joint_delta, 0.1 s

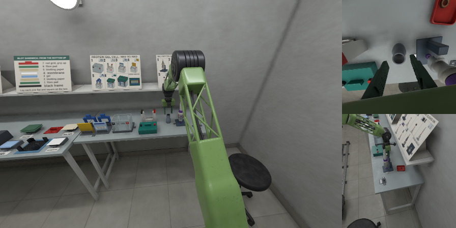R joints -7 41 84 0 55 0, 948 113 902, 0 0 -100, 13 -99 0, 54. Torso joints 503. Base. Camera 29 185 1448, 85 -9 -52, -11 -99 0

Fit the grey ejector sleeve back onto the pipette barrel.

R500508510500482500500 B500500500
